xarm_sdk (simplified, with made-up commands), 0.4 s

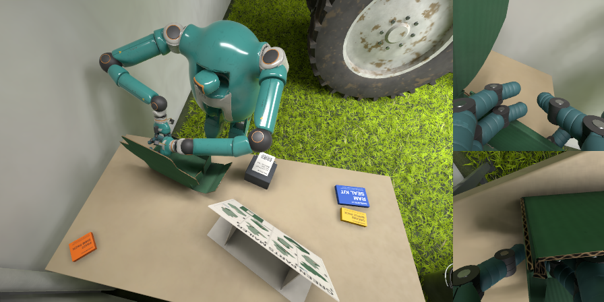R 382 -166 36, 36 7 -93, 1 100 8, 3, tips 0 -10 143, 12 11 145, -12 11 145. L 445 -178 109, 14 -92 -37, -88 -29 38, 13, tips 0 18 146, 12 -17 147, -12 -8 143. Base. Camera 787 402 898, -50 -25 -83, -44 90 0
right.set_servo_cartesian([381.8, -165.8, 36.1, 174.9, 20.7, 177.4])
right.set_gripper_position(21)
right.move_thumb(0.0, -9.6, 143.4)
right.move_index(11.5, 10.6, 145.4)
right.move_middle(-11.5, 10.7, 145.3)
left.set_servo_cartesian([445.0, -177.9, 109.1, 134.3, -58.2, -30.7])
left.set_gripper_position(90)
left.move_thumb(0.0, 18.1, 145.7)
left.move_index(11.5, -16.6, 146.6)
left.move_middle(-11.5, -8.3, 143.4)
base.move(0.0, 0.0, 0.0)

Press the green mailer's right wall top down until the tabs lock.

right.set_servo_cartesian([381.7, -165.6, 31.8, 174.7, 20.3, 177.3])
right.set_gripper_position(0)
right.move_thumb(0.0, 3.4, 136.8)
right.move_index(11.5, 1.6, 142.0)
right.move_middle(-11.5, -1.3, 140.3)
left.set_servo_cartesian([439.5, -178.5, 94.5, 133.4, -56.6, -30.4])
left.set_gripper_position(165)
left.move_thumb(0.0, 18.5, 145.9)
left.move_index(11.5, -17.0, 146.7)
left.move_middle(-11.5, -30.3, 149.8)
base.move(-0.2, -0.1, 0.0)
